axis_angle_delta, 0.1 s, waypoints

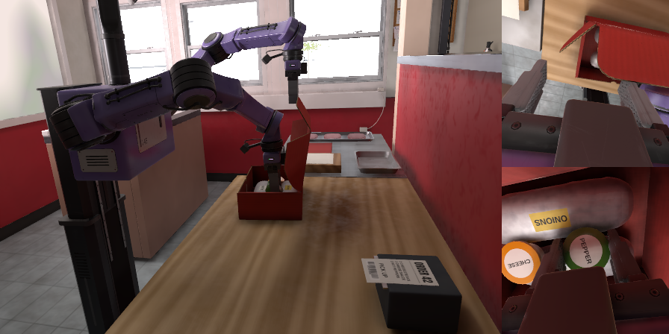R 493 51 884, 5 0 -100, 2 -100 0, 55. L 546 219 1142, 0 0 -100, 1 -100 0, 94. Base. Camera 603 -975 1264, -17 94 -29, 99 16 -6

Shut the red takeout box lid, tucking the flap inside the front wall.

right position: -0.1 0.0 0.9; rotation: -0.01 -1.00 0.00 10.0; gripper: 5.2
left position: -0.1 0.0 0.0; rotation: 0.20 -0.95 0.22 0.1; gripper: 9.4
base: 0.0 0.0 0.0
